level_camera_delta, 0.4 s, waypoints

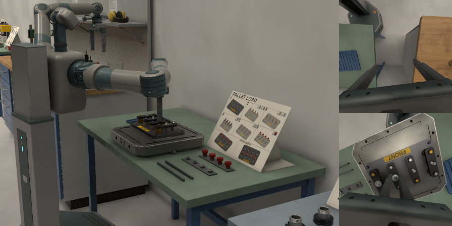R -50 562 2178, 0 100 0, 3 0 100, 22. L -461 309 2979, 0 100 0, -63 0 78, 128. Base. Camera 703, 0 24 97, 100 0 0

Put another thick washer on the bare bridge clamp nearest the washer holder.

R500505500500500500478 L500500500 B500500500
